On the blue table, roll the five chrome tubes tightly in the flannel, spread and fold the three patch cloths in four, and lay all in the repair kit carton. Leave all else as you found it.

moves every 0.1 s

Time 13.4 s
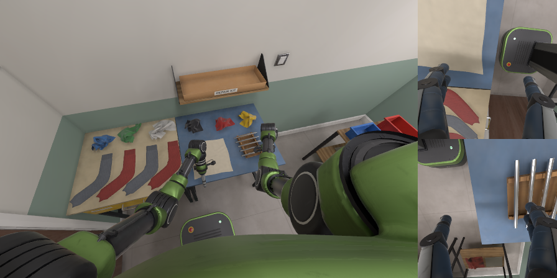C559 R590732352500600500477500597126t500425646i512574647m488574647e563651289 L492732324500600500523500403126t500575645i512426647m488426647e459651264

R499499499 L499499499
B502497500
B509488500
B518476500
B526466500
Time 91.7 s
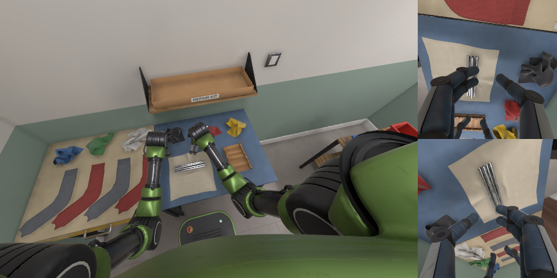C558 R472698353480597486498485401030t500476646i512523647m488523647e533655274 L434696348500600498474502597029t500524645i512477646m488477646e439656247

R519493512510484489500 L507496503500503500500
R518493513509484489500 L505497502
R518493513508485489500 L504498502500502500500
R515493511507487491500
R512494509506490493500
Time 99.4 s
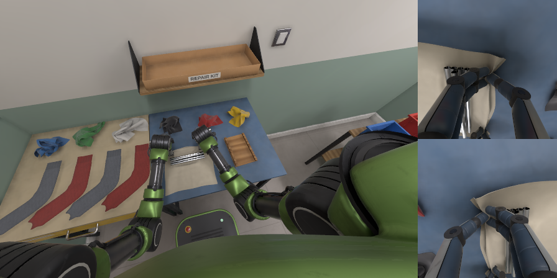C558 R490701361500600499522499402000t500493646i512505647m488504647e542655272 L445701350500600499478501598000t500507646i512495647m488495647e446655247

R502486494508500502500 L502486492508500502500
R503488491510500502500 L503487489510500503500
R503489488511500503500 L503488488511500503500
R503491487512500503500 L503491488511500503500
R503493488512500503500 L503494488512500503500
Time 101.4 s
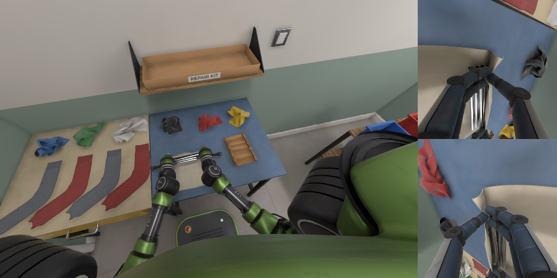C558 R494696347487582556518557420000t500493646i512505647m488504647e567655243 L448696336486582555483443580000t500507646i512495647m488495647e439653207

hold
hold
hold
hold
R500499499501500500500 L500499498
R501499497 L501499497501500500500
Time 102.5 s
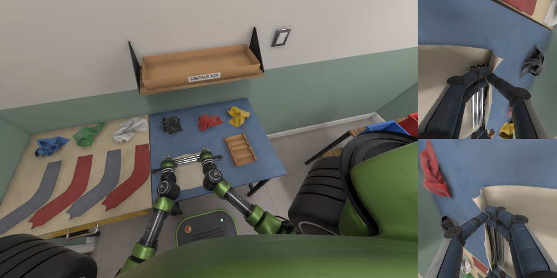C558 R494696344486579559517561422000t500493646i512505647m488504647e570654242 L449695333486579559483439578000t500507646i512495647m488495647e437652204

R502499491503500501500 L502499491503500500500
R503500491503500500500 L502500491503500501500
R503500491503500500500 L502500491
R502500491 L503500491502500501500
R502500491502500501500 L502500491503500500500
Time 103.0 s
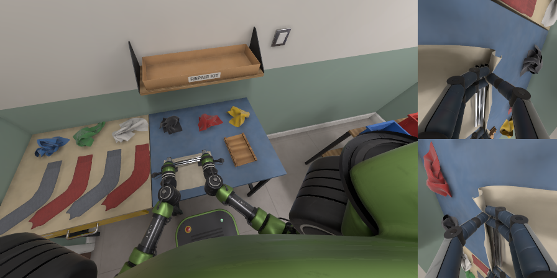C558 R495696340485577562517564425000t500493646i512505647m488504647e574653241 L450696329485577562484436575000t500507646i512495647m488495647e435651201

R502500491502500501500 L502500491
R502501491503500501500 L502501491502500501500
R502501491 L502500491502500501500
R502501492502500500500 L502501492502500501500
R502500493 L502500493502500500500
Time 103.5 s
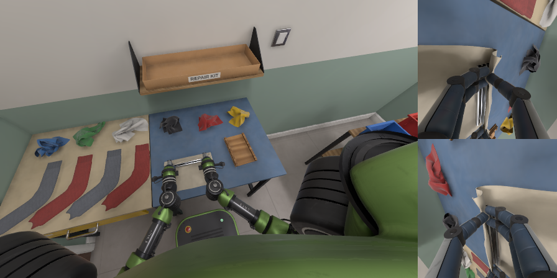C558 R496696337485575564516566427000t500493646i512505647m488504647e577652240 L451696326484575564484434573000t500507646i512495647m488495647e432650198

R502500495501500500500 L501501495
hold
hold
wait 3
R500500499499500500500t500515492i500488494m500489494 L501500499499500500500t500484492i500512494m500512494
R500500498497500500500t500502496i500500497m500501497 L501500498497500499500t500497496i500500497m500500497
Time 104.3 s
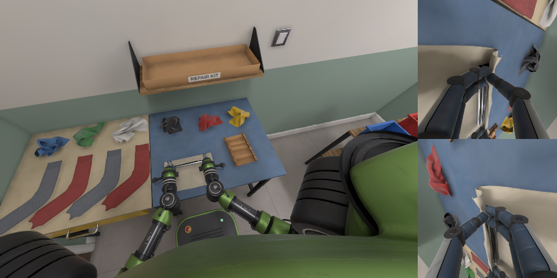C558 R496696336485575565516567427000t500493646i512505647m488504647e579651240 L451696325485575565484433573000t500507646i512495647m488495647e431649197

R501500497494500499500t500488499i500513499m500514499 L501500496494500499500t500512499i500486499m500487499
R501501495491500498500t500483500i500518500m500519500 L501500495491500498500t500517500i500482500m500482500
R502501493489500497500t500482501i500518501m500519501 L501500493489500498500t500518501i500481501m500482501
R502500492488500497500t500490501i500510501m500510501 L502500493488500497500t500510500i500490500m500490500
R502499491488500497500 L502500491488500497500t500503500
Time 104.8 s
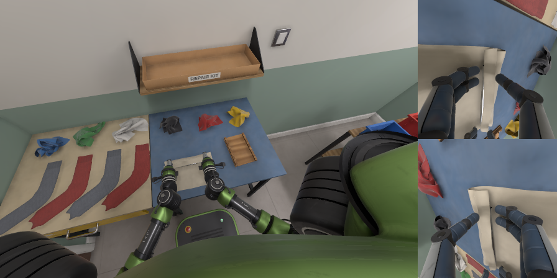C558 R497697334487582556518558420027t500477645i512521647m488522646e578652240 L451696323486582556483442580028t500523646i512478647m488478647e432649198

R502499490488500497500 L503499491488500497500
R502499489488500497500 L503499489488500497500
R502499489488500497500t500501500 L503499489488500497500
R503499488488500497500 L503499487488500497500
R503498487489500497500 L503498487488500497500
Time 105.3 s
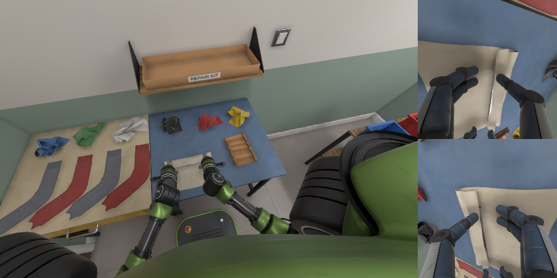C558 R498697329491592539520540410030t500476646i512523647m488523647e576652240 L453697318491592539480460589031t500524646i512476646m488477646e434650199

R504498486489500498500 L504497486489500497500
R504497486490500498500 L504497486490500498500
R504497487491500498500 L504497487491500498500
R503497488492500498500 L503497488492500498500
R502497490493500498500 L502498490493500498500
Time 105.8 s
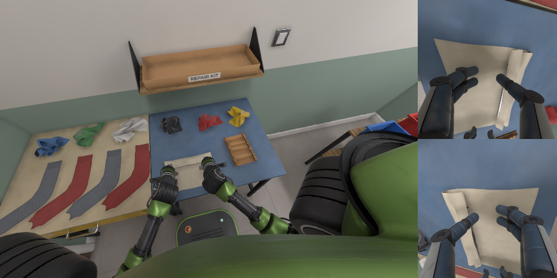C558 R500696323494597525521526406030t500476646i512523647m488523647e575652240 L454696312494597525479474594031t500524646i512476646m488477646e434650200

R501498492495500499500 L502498492495500499500
R501498495497500499500
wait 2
L500500499
R500500500
hold
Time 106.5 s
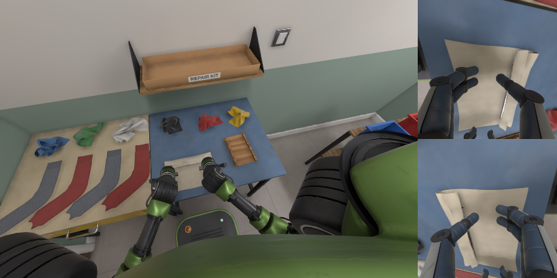C558 R500695321495598520521521405030t500476646i512523647m488523647e575652240 L455695310495598521479479595031t500524646i512476646m488477646e434651200

hold
hold
R500500500
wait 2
R497499504 L501498505
R493497508501500500500 L503496511501500500500
R487494515503500501500 L504494520502500500500
R483493520504500501500 L505493526503500501500
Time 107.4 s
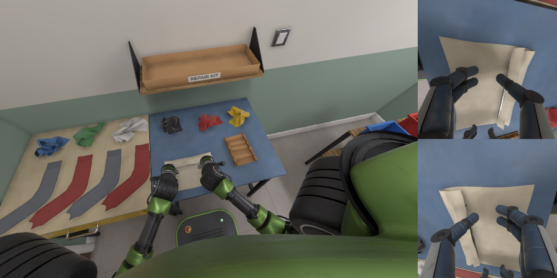C558 R498694323495598522521522405030t500476646i512523647m488523647e572653242 L455694313495598522479478595031t500524646i512476646m488477646e435652203

R482493525504500501500 L505493530504500501500
R482493527504499501500 L504493532505500501500
R485493529505499502500 L500494532505500501500
R488495528505500502500 L497495531505500501500
R491497527505500501500 L495496529504500501500
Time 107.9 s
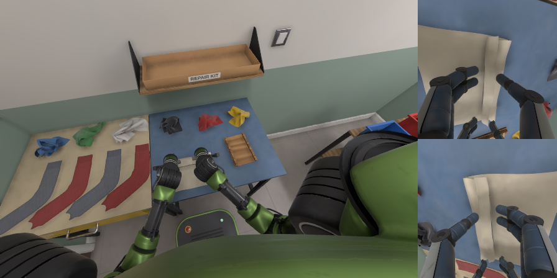C558 R491692335493596528521529407030t500476646i512523647m488523647e563656248 L456692327493596528479472594031t500524646i512476646m488477646e439655213

R493498526504500501500 L495498527504500501500
R494499525504500501500 L494498525504500501500
R495500522504500501500 L495501521504500501500
R496504515 L496504515
R498507508 L498508508
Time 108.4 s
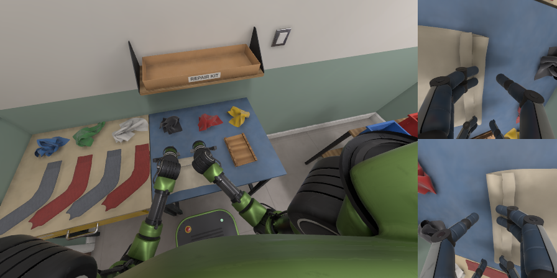C558 R488692346492594533521534408030t500476646i512523647m488523647e558656252 L454692337492594532479467592031t500524646i512476646m488477646e442656220

R500508503 L499507503
R500506501 L500506500
hold
R500501499
hold
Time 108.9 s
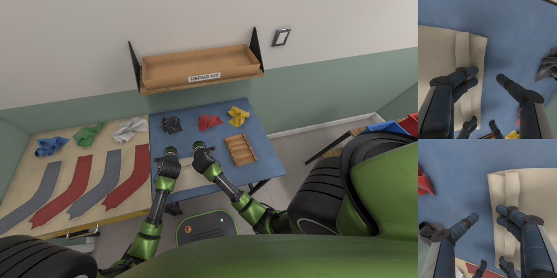C558 R488695347492594533521534408030t500476646i512523647m488523647e557657252 L454694338492594533479466592031t500524646i512476646m488477646e442656220

hold
hold
hold
R500499498
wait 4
R501499498 L501500498
R501499497 L501500497
